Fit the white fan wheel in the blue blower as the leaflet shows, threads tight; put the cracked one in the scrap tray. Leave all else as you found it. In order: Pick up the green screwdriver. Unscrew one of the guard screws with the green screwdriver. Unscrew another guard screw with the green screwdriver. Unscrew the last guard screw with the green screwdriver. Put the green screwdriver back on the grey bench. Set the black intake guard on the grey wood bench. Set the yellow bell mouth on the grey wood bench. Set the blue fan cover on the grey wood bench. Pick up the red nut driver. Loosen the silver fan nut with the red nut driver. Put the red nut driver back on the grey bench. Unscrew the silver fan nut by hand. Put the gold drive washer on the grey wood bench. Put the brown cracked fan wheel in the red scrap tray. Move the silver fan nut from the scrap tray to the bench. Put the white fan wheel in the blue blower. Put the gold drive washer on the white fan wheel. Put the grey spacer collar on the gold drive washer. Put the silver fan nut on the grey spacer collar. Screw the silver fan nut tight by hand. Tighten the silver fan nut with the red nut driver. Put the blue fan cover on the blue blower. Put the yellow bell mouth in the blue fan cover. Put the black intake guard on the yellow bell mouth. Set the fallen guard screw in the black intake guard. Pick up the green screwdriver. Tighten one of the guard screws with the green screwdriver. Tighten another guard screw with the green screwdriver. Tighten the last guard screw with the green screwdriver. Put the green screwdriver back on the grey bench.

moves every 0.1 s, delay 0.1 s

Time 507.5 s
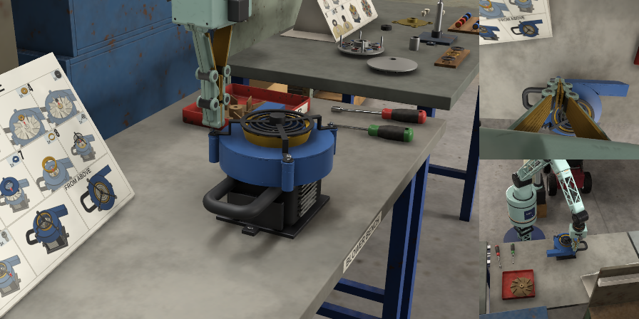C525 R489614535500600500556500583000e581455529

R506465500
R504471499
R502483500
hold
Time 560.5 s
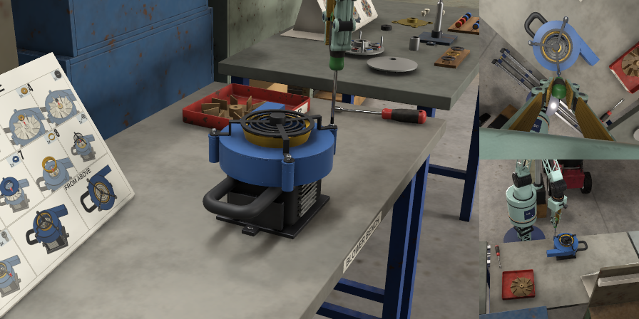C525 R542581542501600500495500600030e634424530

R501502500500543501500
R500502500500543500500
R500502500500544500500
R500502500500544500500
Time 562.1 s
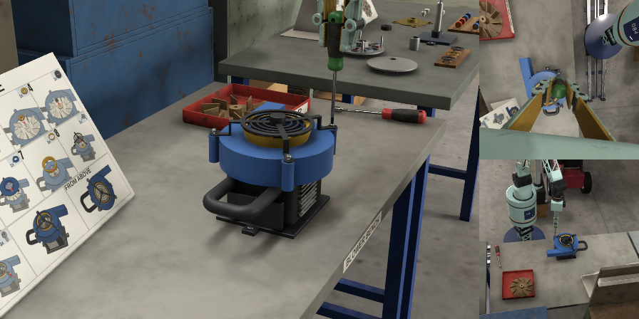C525 R542581542499600500567500426030e635424530

R500502500500544499500
R500502500500538499500
R501502500500523500500
hold
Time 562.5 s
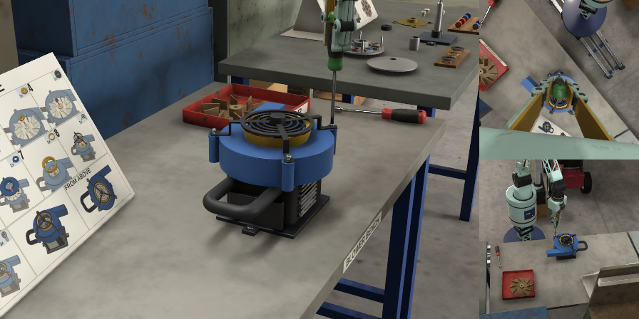C525 R542581542499600500515500401030e635424530

hold
hold
R500497500500501499500
R500493500500498499500
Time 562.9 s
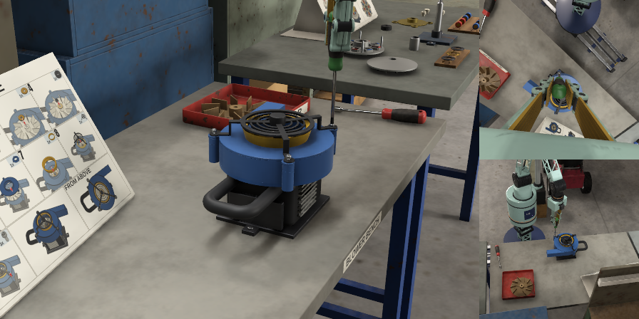C525 R542581542499600500508500400030e635424530

R500493500500484500500
R500498500500468500500
R500500500500460500500
R500500500500458500500
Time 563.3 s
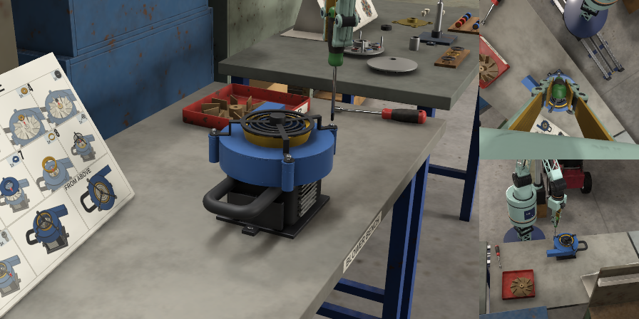C525 R542579542500600500531500405030e636423529

R501499500500458500500
R500500500500458500500
R500500500500458500500
R500500501500458500500
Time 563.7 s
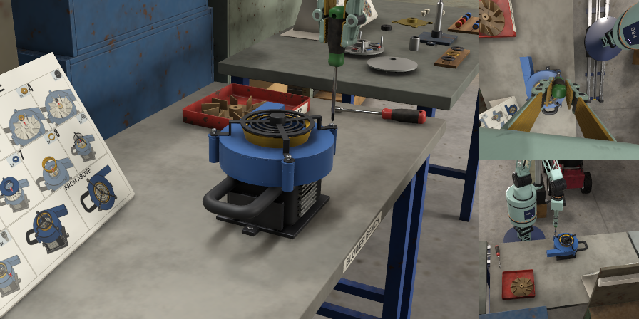C525 R542579542500600500580500440030e636423529

R500500501500458500500
R500500500500458500500
R500500500500458500500
R500500500500458500500
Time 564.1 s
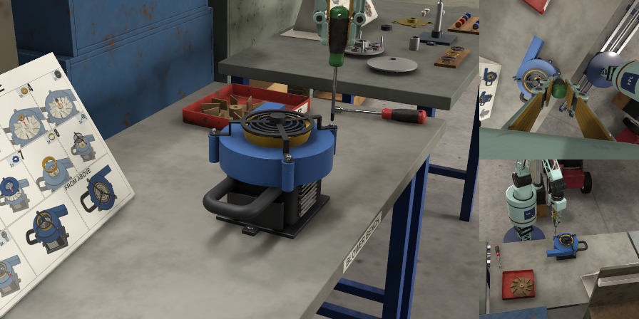C525 R542579542500600500600500497030e636423530

R500500501500458500500
R500500501500458500500
R500499500500458500500
R500499500500458500500
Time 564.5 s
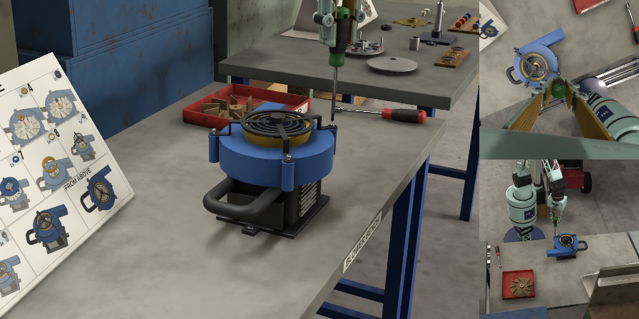C525 R542579542500600500584500555030e636424530

R500500500501458500500
R500500500500458500500
R499500500500458500500
R499500500500458500500
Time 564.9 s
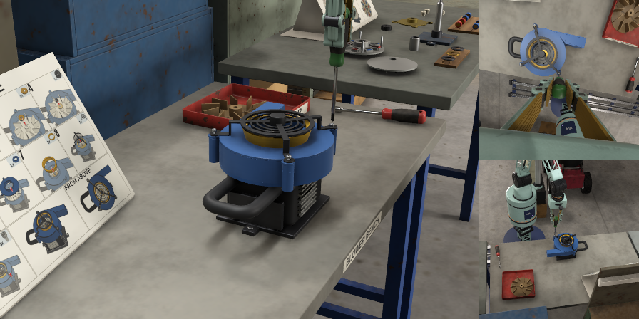C525 R542579542500600500536500593030e635424530

R500500500500458500500
R500500500500458500500
R500499500500458500500
R499500500500458500500
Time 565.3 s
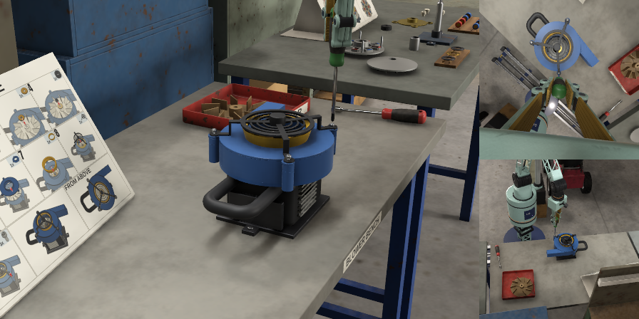C525 R542579542500600500476500597030e635424530

R500499500500458500500
R500500500500458500500
R500500500500458500500
R499500499500458500500
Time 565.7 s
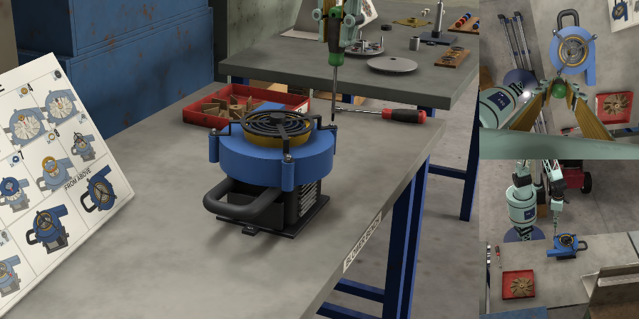C525 R542579542500600500424500565030e635424530

R500500499500458500500
R500503500500458500500
R500507500499458500500
R500508500499466500500
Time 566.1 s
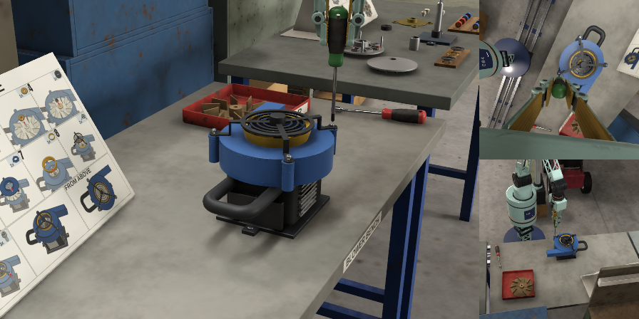C525 R542580542500600500400500509030e635424529

R500505500500496500500
R501503500500526500500
R500503500500540500500
R501503500500543500500
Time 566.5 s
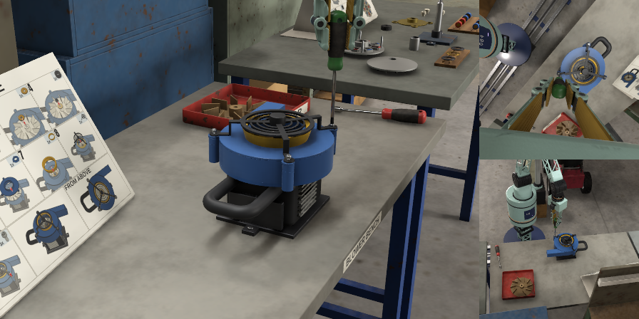C525 R542581542500600500400500498030e634424530

R501503500500544500500
R501503501500543500500
R500503501500543500500
R501503500500543500500
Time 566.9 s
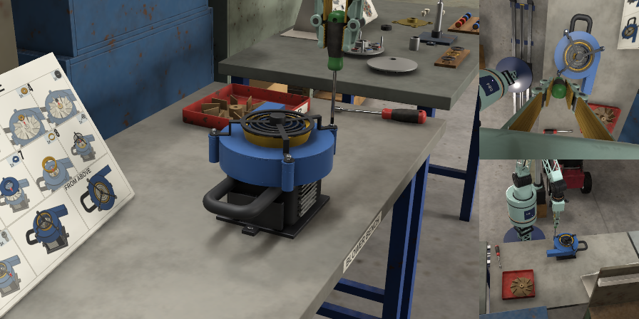C525 R542581542500600500417500556030e634424530

R500503500500544500500
R501503500500544500500
R501503500500543500500
R501503500500543500500
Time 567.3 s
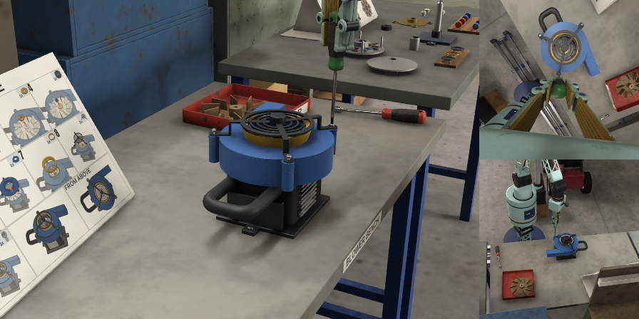C525 R542581542500600500465500594030e634424530

R501503500500543500500
R500503500500544500500
R500504500500544499500
R500504500500543500500
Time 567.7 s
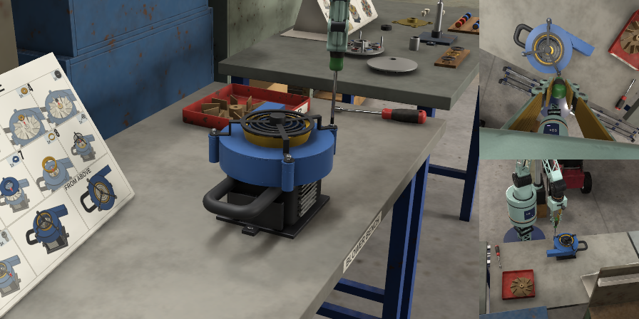C525 R542581542500600500525500597030e635424530

R501504500500543500500
R501504500500543500500
R501504500500544500500
R501504500500544500500
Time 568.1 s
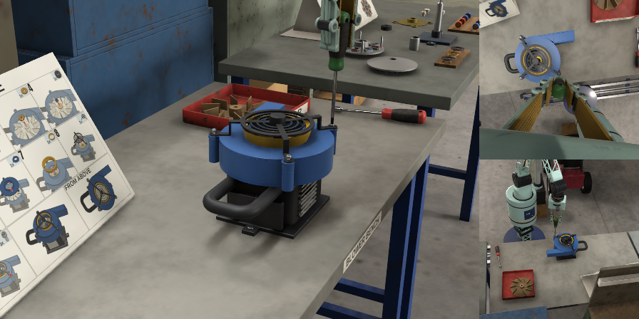C525 R542581542500600500576500565030e634424530

R501504500500543500500
R500504500500543500500
R500504500500543500500
R500504500500544500500
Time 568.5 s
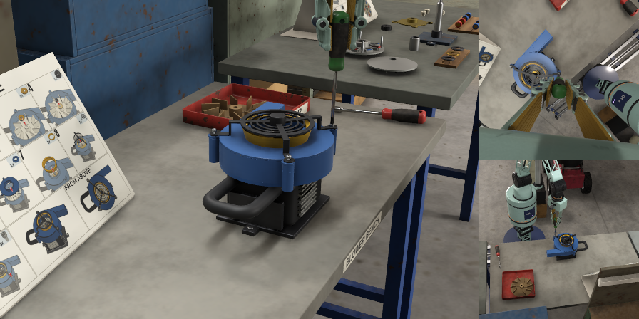C525 R542581542500600500600500509030e634424530

R501504500500544500500
R500504500500543500500
R500504499500543500500
R500504499500544500500
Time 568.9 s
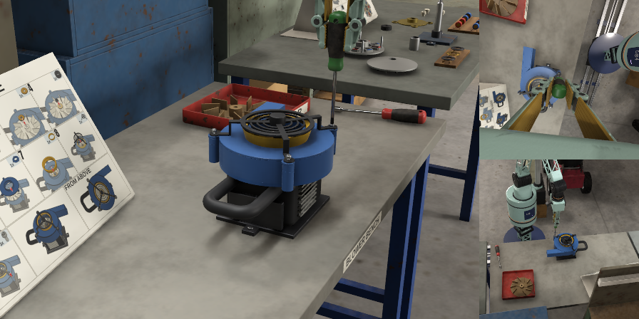C525 R542581542500600500587500450030e634424530

R500504500500544500500
R500504500500543500500
R500504500499543500500
R500504500500538500500
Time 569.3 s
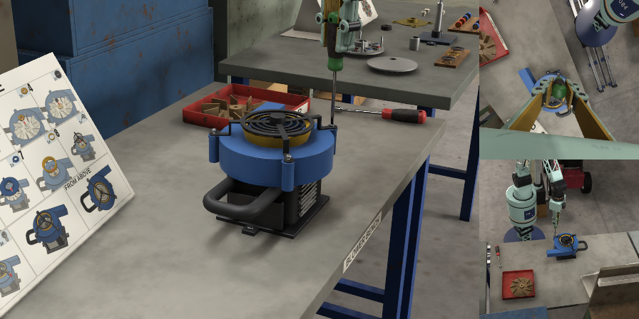C525 R542581542500600500542500409030e634424530

R501504500500523501500
hold
R500504500500502500500
hold
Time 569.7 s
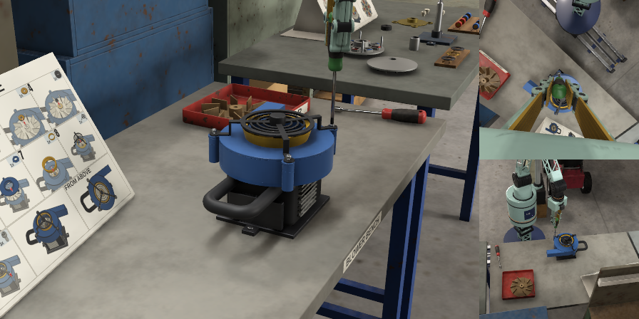C525 R542581542500600500508500400030e634424530

hold
R501498500
R501494500500498501500
R501493500500484500500
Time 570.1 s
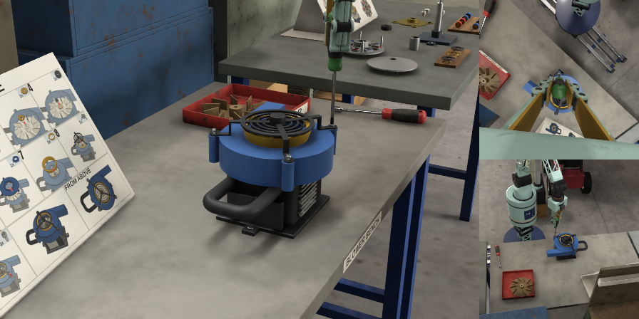C525 R542581542500600500508500400030e634424530

R501497500500467500500
R500500500500459499500
R500500500500458500500
R500500500500458500500
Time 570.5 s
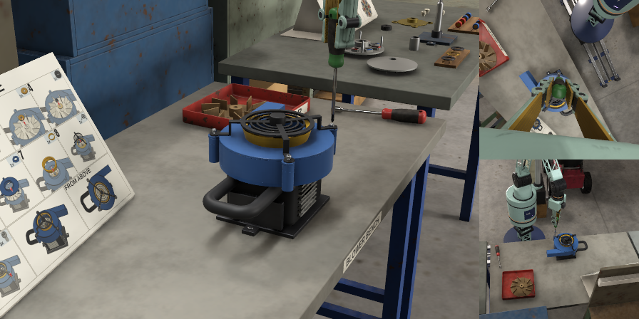C525 R542580542500600500545500411030e636424529

R500500500500458500500
R500500500500458500500
R500500500500459500500
R500500501500458500500
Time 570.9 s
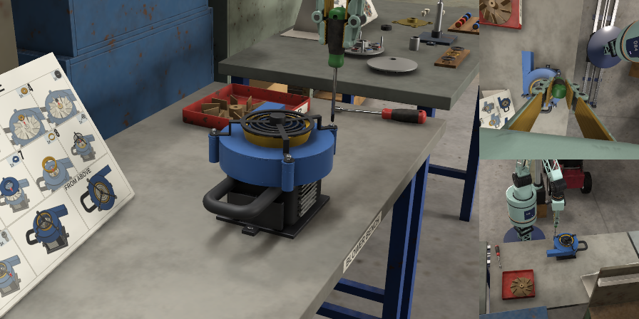C525 R542580542500600500588500453030e635424529

R500500501500458500500
R500499501500458500500
R500499500500458500500
R500500500500458500500
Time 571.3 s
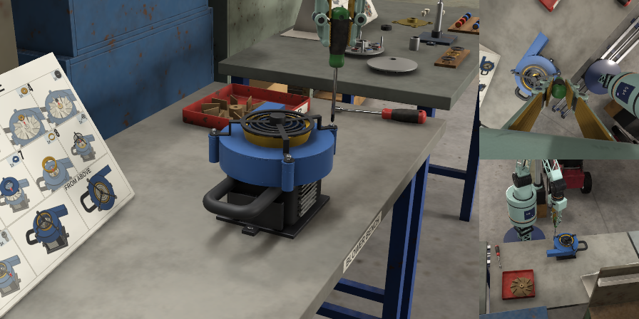C525 R542580542500600500599500512030e636424530

R500500500500458500500
R500500500500458500500
R500500500500458500500
R499500500500458500500
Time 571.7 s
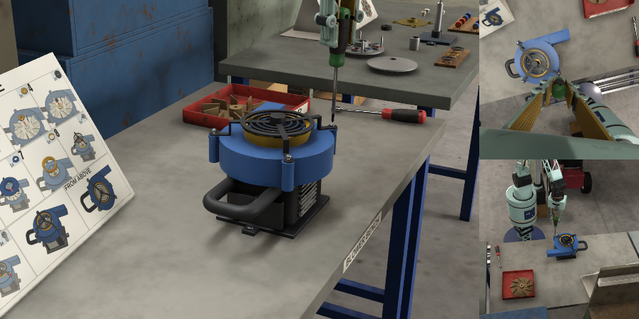C525 R542580542500600500574500567030e635424530

R499500501500458500500
R500500501500458500500
R500500500500458500500
R500499500500458500500
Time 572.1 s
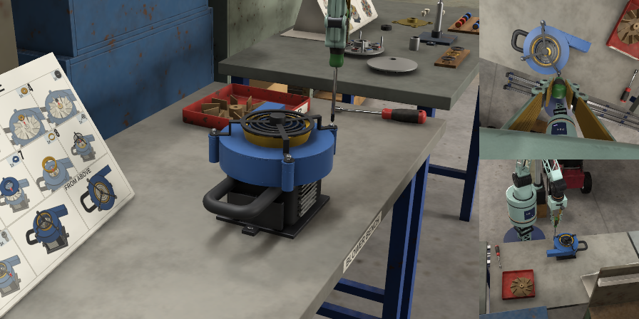C525 R542580542500600500522500598030e635424530

R500499500500458500500
R500500500500458500500
R499500499500458501500
R499500500500458501500
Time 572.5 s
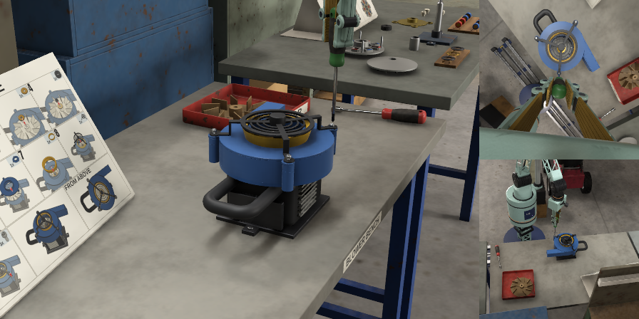C525 R542580542500600500461500592030e635424530

R500499500500458500500
R500500500500458500500
R500500499500458500500
R500501500500458500500
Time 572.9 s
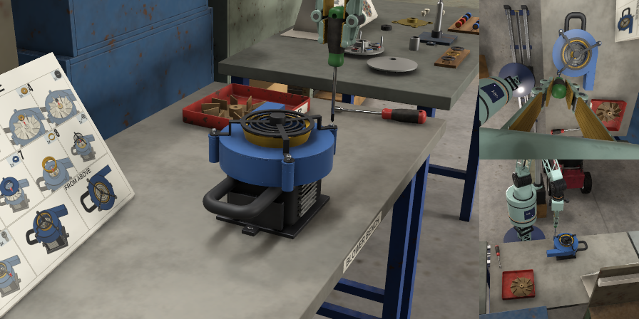C525 R542580542500600500415500553030e635424530

R500503500500458500500
R500507500500458500500
R500508499500466500500
R500505500500495500500
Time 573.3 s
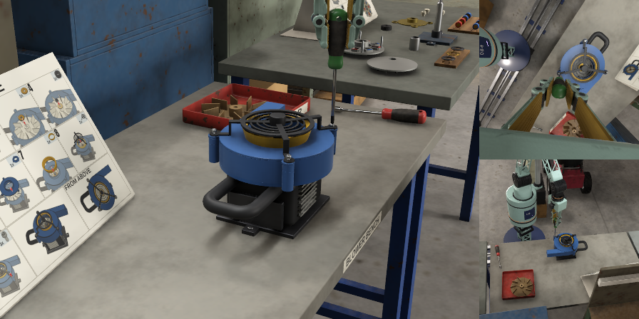C525 R542581542500600500400500495030e634424530

R501504500500525500500
R500504500500541500500
R500504500500544500500
R500504500500544500500
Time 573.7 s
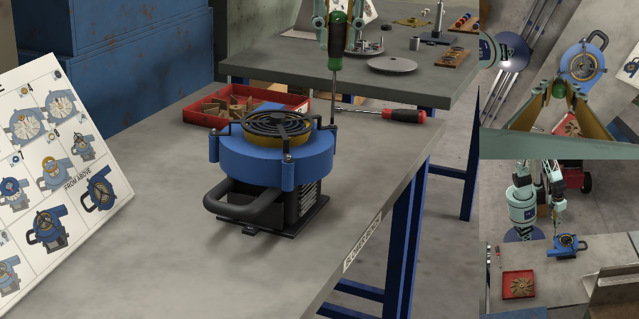C525 R542581542500600500401500513030e634424530

R501504501499544500500
R501504500500544500500
R501504500500544500500
R500504500500544500500
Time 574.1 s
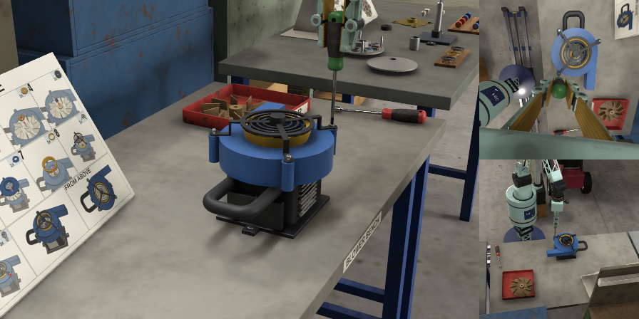C525 R542581542500600500427500569030e634424530

R500504501499543500500
R500504500499543500500
R500504500500544500500
R501504500500545500500
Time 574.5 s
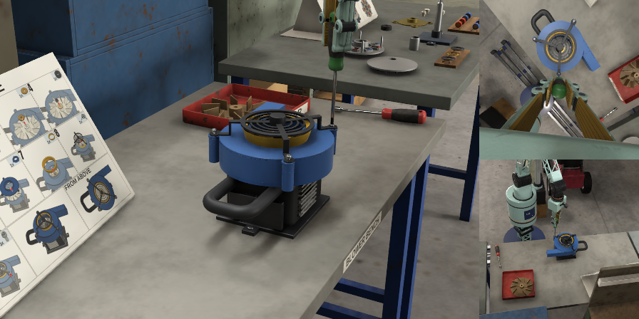C525 R542581542500600500479500598030e634424530

R501504500500545500500
R501504500500545500500
R500504500500541500500
R500504500500527500500
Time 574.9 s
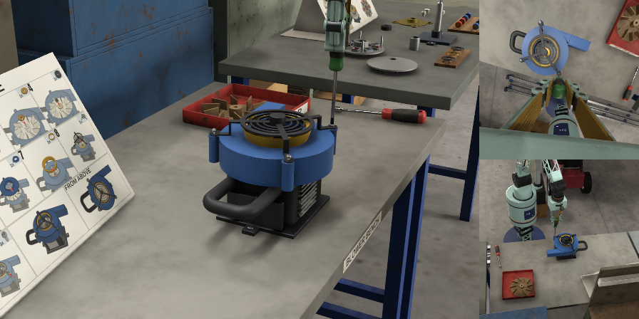C525 R542581542500600500540500592030e634424530

hold
hold
R501504500500505500500
R501504500500514500500
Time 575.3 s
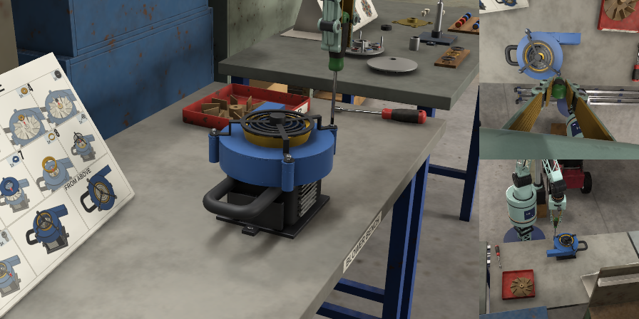C525 R542581542500600500558500581030e634424530

R501504500500523500500
R500504500500519500500
hold
hold
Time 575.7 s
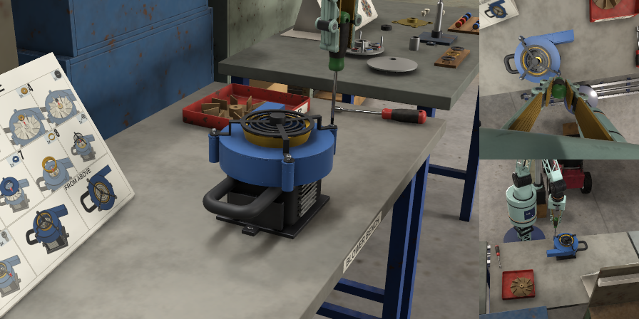C525 R542581542500600500573500569030e634424530

hold
R501500500
R501497500500503500500
R500492500
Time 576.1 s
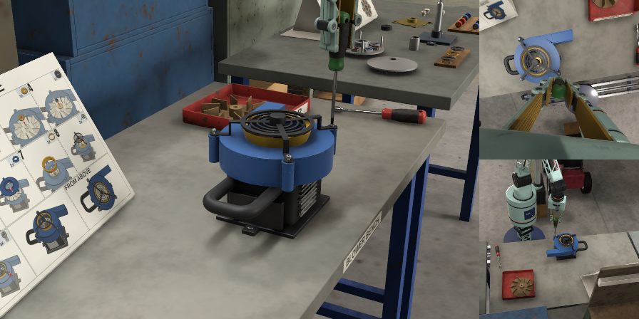C525 R542581542500600500574500568030e634424530

R499487499500501500500
R498480497500492499500
R496474493500481500500
R494482489500469500500
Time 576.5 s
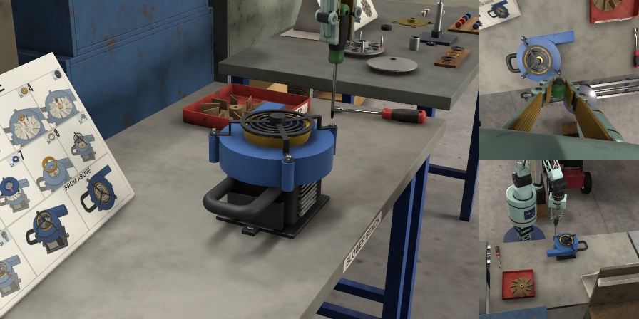C525 R542576541500600500568500573030e636423529

R492491486500462500500
R492495486500459499500
R492498486499459500500
R491501486499459500500
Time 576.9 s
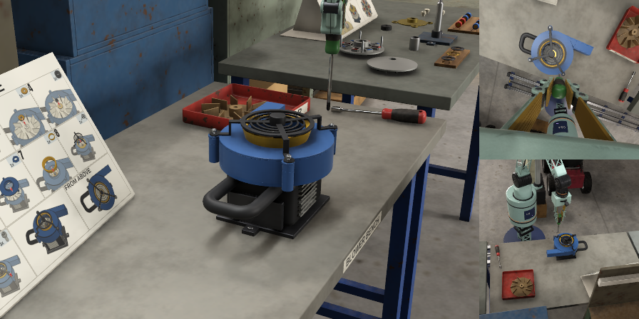C525 R539572536500600501520499598030e637423527

R492501486499459500500
R492500486499459500500
R492499486499459500500
R492499486500459501500
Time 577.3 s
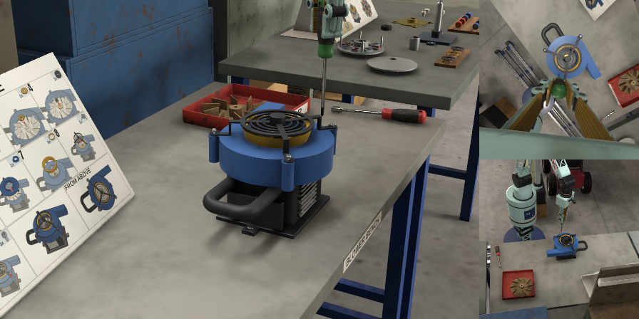C525 R535573530501600500461500592030e634424525

R492500486500459501500
R492500485499459501500
R492500486499459500500
R492500486499458500500
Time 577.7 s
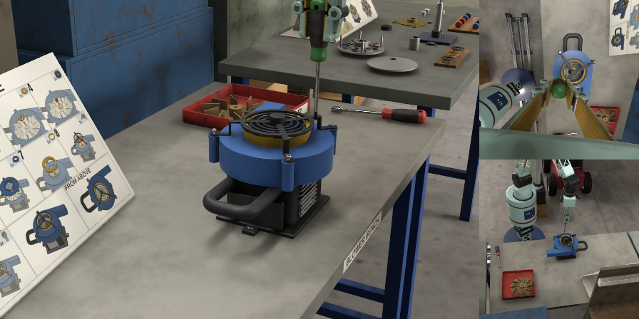C525 R532573524500600500416500554030e632425523

R492500486500458500500
R492500485500459500500
R491499486499459501500
R491499486499459501500
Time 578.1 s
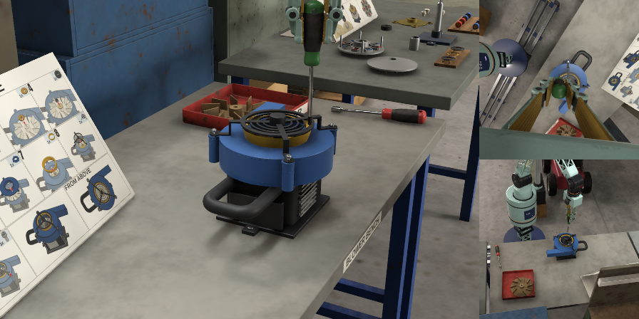C525 R528573518501600501400501496030e629426521

R492500486499459500500
R492500485500459500500
R492500486499458500500
R492499486499459501500
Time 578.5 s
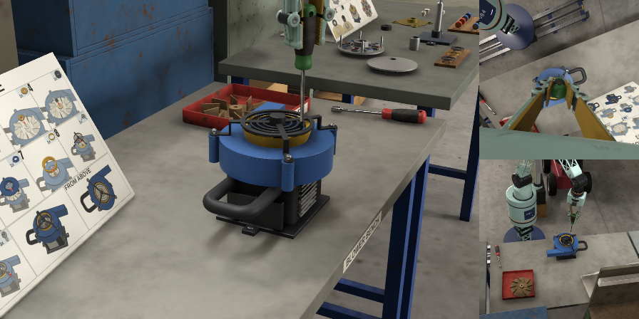C525 R524572512500600501420501440030e626427519

R492500486499459501500
R492500486500459500500
R492502487500461500500
R494511490499472500500
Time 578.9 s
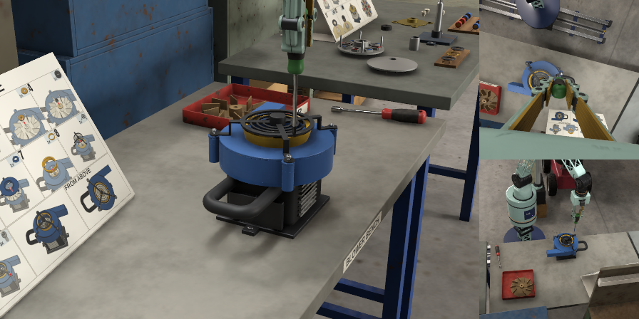C525 R521572507500600501468501405030e623428516

R497519494499484501500
R499516498499494501500
hold
hold
